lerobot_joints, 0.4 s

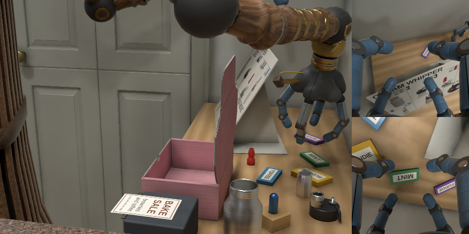R joints 33 44 -78 73 55 -78 -15, 712 -88 97, -2 25 -97, 66 73 18, 83, tips 0 -51 179, 52 0 179, 0 51 179, -51 0 179. L joints 70 31 -69 116 48 -79 120, 724 255 370, 58 -41 -71, 0 -86 50, 90, tips 0 55 179, 55 0 178, 0 -54 178, -54 0 178. Torso joints 575. Base. Camera 188 -1175 494, 15 94 -30, 99 -16 0
{"right_j1.pos": 33.2, "right_j2.pos": 43.7, "right_j3.pos": -77.8, "right_j4.pos": 72.7, "right_j5.pos": 55.3, "right_j6.pos": -77.8, "right_j7.pos": -14.5, "right_grip.pos": 42, "right_thumb_x.pos": 0.0, "right_thumb_y.pos": -51.3, "right_thumb_z.pos": 179.2, "right_index_x.pos": 51.7, "right_index_y.pos": 0.3, "right_index_z.pos": 178.8, "right_middle_x.pos": 0.0, "right_middle_y.pos": 51.3, "right_middle_z.pos": 178.9, "right_ring_x.pos": -51.4, "right_ring_y.pos": -0.1, "right_ring_z.pos": 179.1, "left_j1.pos": 69.9, "left_j2.pos": 31.1, "left_j3.pos": -69.5, "left_j4.pos": 116.4, "left_j5.pos": 47.9, "left_j6.pos": -79.5, "left_j7.pos": 120.1, "left_grip.pos": 46, "left_thumb_x.pos": 0.0, "left_thumb_y.pos": 55.2, "left_thumb_z.pos": 179.2, "left_index_x.pos": 54.5, "left_index_y.pos": 0.0, "left_index_z.pos": 178.4, "left_middle_x.pos": 0.0, "left_middle_y.pos": -54.3, "left_middle_z.pos": 178.4, "left_ring_x.pos": -54.3, "left_ring_y.pos": 0.0, "left_ring_z.pos": 178.4, "t1.pos": 575.0, "forward.pos": 0.0, "left.pos": 0.0, "turn_left.pos": 0.0}

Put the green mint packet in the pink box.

{"right_j1.pos": 29.7, "right_j2.pos": 44.0, "right_j3.pos": -76.5, "right_j4.pos": 67.9, "right_j5.pos": 56.2, "right_j6.pos": -75.3, "right_j7.pos": -16.4, "right_grip.pos": 39, "right_thumb_x.pos": 0.0, "right_thumb_y.pos": -50.1, "right_thumb_z.pos": 179.2, "right_index_x.pos": 50.6, "right_index_y.pos": 0.3, "right_index_z.pos": 178.8, "right_middle_x.pos": 0.0, "right_middle_y.pos": 50.3, "right_middle_z.pos": 178.9, "right_ring_x.pos": -50.4, "right_ring_y.pos": 0.0, "right_ring_z.pos": 179.1, "left_j1.pos": 69.8, "left_j2.pos": 31.2, "left_j3.pos": -69.4, "left_j4.pos": 116.4, "left_j5.pos": 48.0, "left_j6.pos": -79.5, "left_j7.pos": 120.1, "left_grip.pos": 46, "left_thumb_x.pos": 0.0, "left_thumb_y.pos": 55.2, "left_thumb_z.pos": 179.3, "left_index_x.pos": 54.9, "left_index_y.pos": 0.0, "left_index_z.pos": 178.5, "left_middle_x.pos": 0.0, "left_middle_y.pos": -54.7, "left_middle_z.pos": 178.5, "left_ring_x.pos": -54.6, "left_ring_y.pos": 0.0, "left_ring_z.pos": 178.4, "t1.pos": 575.0, "forward.pos": 0.0, "left.pos": 0.0, "turn_left.pos": 0.0}
